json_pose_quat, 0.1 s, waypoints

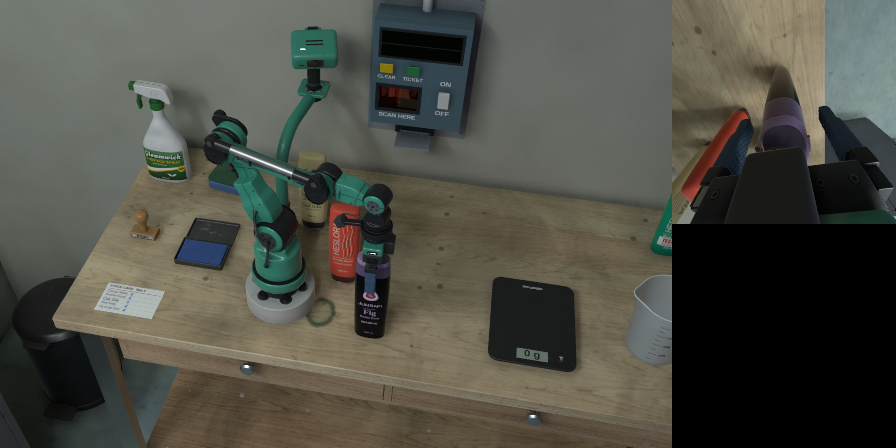R 200 -50 184, 0 0 -100, 0 -100 0, 76. Camera 310 -984 1215, -14 70 -70, 98 20 0
{"arm": {"position": [0.200, -0.050, 0.184], "rotation": [0.000, 1.000, 0.000, 0.000], "gripper": 0.076}}

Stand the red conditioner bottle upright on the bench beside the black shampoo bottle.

{"arm": {"position": [0.196, -0.045, 0.231]}}
